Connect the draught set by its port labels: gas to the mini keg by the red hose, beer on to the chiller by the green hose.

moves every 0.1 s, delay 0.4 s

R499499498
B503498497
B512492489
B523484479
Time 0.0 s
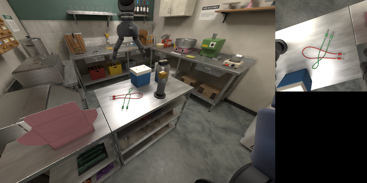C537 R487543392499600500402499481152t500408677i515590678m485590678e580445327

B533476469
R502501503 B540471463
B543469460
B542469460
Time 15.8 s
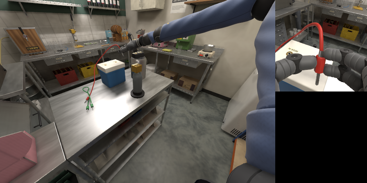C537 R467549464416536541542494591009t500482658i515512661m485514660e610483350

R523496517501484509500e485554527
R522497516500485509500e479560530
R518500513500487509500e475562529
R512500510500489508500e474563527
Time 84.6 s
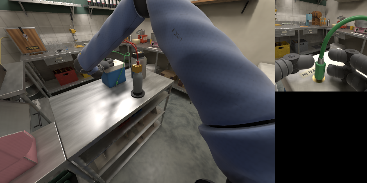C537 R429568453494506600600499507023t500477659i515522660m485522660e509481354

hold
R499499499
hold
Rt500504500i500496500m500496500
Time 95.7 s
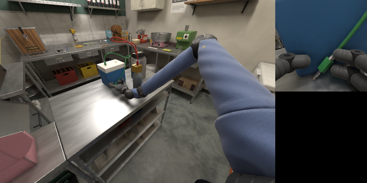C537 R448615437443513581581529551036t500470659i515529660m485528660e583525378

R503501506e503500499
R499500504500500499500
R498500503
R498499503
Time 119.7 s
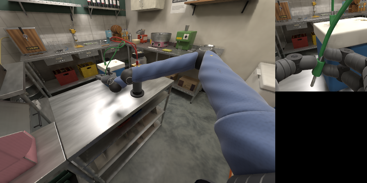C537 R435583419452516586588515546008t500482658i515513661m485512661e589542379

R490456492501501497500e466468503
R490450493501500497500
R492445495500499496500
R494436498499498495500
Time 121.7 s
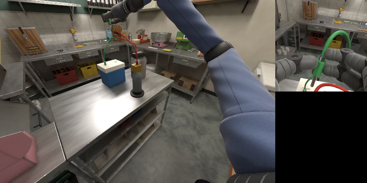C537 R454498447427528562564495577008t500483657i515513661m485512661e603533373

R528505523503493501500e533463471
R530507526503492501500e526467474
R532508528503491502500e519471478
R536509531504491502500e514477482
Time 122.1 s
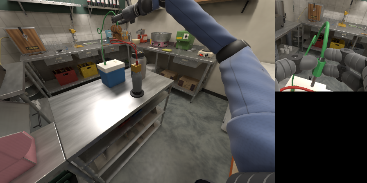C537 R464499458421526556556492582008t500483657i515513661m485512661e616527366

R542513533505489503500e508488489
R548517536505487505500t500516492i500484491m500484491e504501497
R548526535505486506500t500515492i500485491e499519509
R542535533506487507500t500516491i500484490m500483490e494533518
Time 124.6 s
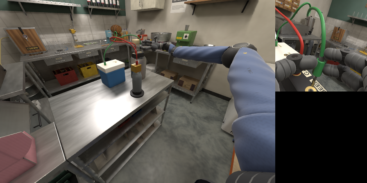C537 R506545493401498517517476596008t500482657i515513662m485513661e621533365

R499503498
R499504498t500514493i500485491m500485492
R499506499t500516492i500484491m500484491
R499504499
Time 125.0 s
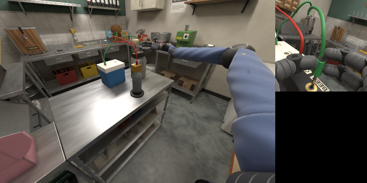C537 R506547493401498517517476596008t500482657i515513662m485513661e620534365

R498502498t500514493i500485491m500485492
R498503498t500516492i500484490m500484491
R499504499t500518490i500482488m500482489
R498505499i500482488m500481489
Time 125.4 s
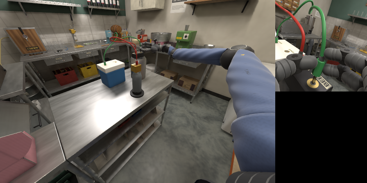C537 R506550493401498517517476596008t500482657i515513662m485512661e621535365

R498504499
R499498498
R498497499
hold
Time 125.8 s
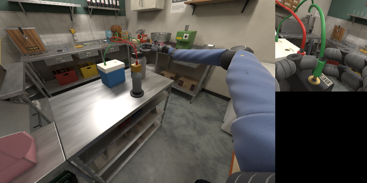C537 R506552493401498517517476596008t500482657i515513662m485512661e621536365

hold
hold
hold
hold
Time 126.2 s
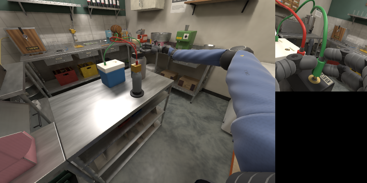C537 R507552493401498517517476596008t500482657i515513662m485512661e621536365

hold
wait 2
R498497499t500517491i500484490m500484490
Rt500509495i500492493m500493494
R498496499t500499500i500504497m500504498
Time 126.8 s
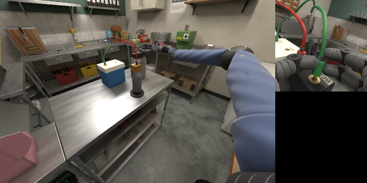C537 R507552493401498517517476596008t500482657i515513662m485512661e621536365

R497496499499500500500t500495501i500508498m500509499
R497496499493501499500t500494502i500508499m500510500
R497497499487501498500t500495502i500507500
R498497499484500497500i500503500m500503500
R498496500484500497500i500499500
R498496500490501498500t500501500i500499500m500499500
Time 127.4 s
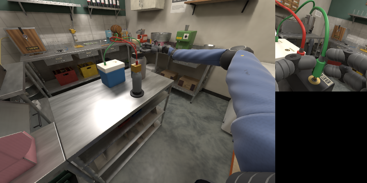C537 R506551493402499517517478596016t500479657i515518660m485517660e621536365

Ri500499500
R500498498499500499500
R500498498
hold
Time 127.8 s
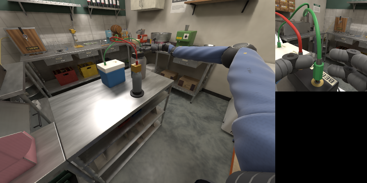C537 R506551494402506517517500598024t500475659i515522660m485522660e621532364

hold
hold
hold
hold
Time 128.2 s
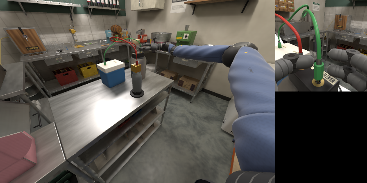C537 R506551494402507517517501598023t500477659i515522660m485522660e621532364

hold
hold
hold
hold
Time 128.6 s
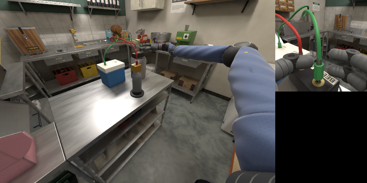C537 R506551494402507517517501598023t500477659i515522660m485522660e621532364

hold
hold
R499496498t500502500i500498500m500497500
R499494498t500505500i500495500m500495500
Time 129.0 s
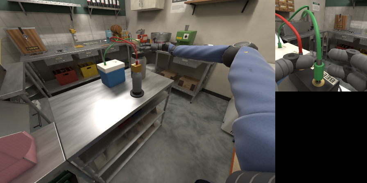C537 R506551494402507517517501598023t500477659i515522660m485522660e621532364

Rm500495500
Rt500504500i500495500m500495500
R499498499t500503500i500495500m500495500
Rt500498500i500495500m500495500
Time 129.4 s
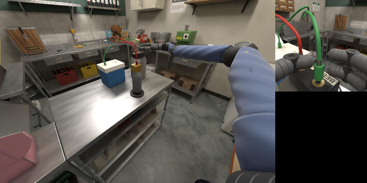C537 R506550494402507517517501598021t500477659i515521660m485521660e621532364

Ri500495500m500500499
Rt500498499i500495500m500501499
Ri500495500
Ri500495500
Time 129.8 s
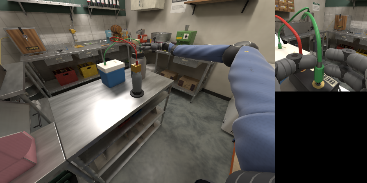C537 R506550494402507517517501598011t500482659i515515660m485515661e621531364

Rt500508497i500496498m500494498
R499499498t500515493i500491494m500488495
R499503498t500501500i500495500m500496500
R499508499t500501500i500499500m500499500
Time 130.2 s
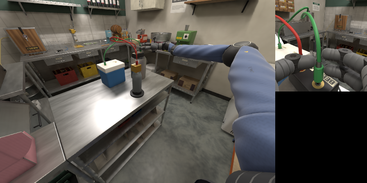C537 R506550494402507517517501598010t500479658i515509660m485516660e621531364

R499509499t500508496i500494497m500493497
R498510498t500517491i500488492m500487493
R498512498t500520488i500485490m500484491
R499515499
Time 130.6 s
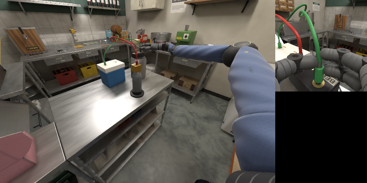C537 R506551494402507517518501598007t500481658i515507660m485514660e621532364

R499516500t500518489i500486492
hold
R499511500
R499507500
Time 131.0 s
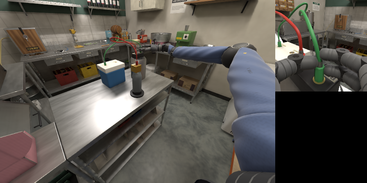C537 R506553494402506518518500598003t500484657i515506659m485514660e621533365

R499504499
R499502499
hold
hold
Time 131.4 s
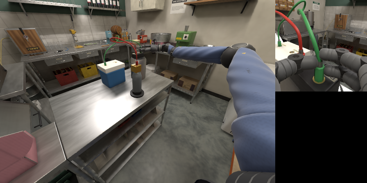C537 R506553495402507517517500598003t500484657i515505659m485514660e620533366

R499501499i500487492
R499500499t500511494i500495496m500491495
Rt500497499i500511500m500504499
R499499499t500487501i500520501m500513500
R500499499t500485501i500522501m500515500
R503498498t500486502i500517501
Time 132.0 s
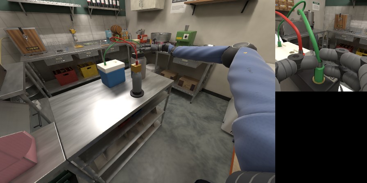C537 R506552494402507518518501598003t500484657i515505659m485514660e621533365

R511494495t500494501i500508501m500506501
R522491493500500498500t500499500m500501500
R537484492500500494500t500502500
R548477491499500491500
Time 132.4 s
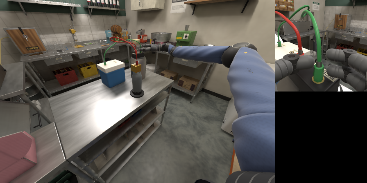C537 R506553494402507517518501598030t500472658i515524660m485526660e621533364

R546475490499500490500
R538478492498499490500
R527484494498499491500
R519489496499500493500
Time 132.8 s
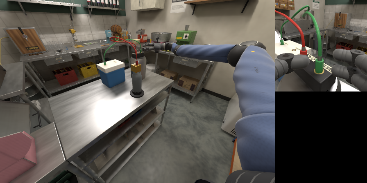C537 R515550492402510518518500598038t500469659i515529660m485529660e626529360

R510493497500500496500
hold
hold
hold
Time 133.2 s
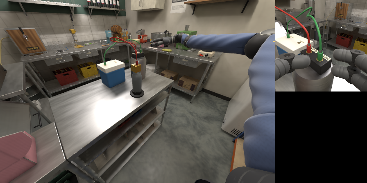C537 R533542489404524517518501598036t500470659i515529660m485529660e632516353

hold
hold
hold
hold
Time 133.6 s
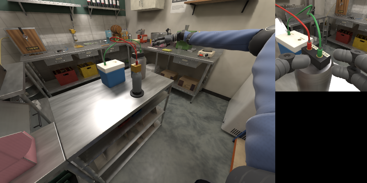C537 R535541489405526517518500598036t500470659i515529660m485529660e632515352

hold
hold
hold
hold
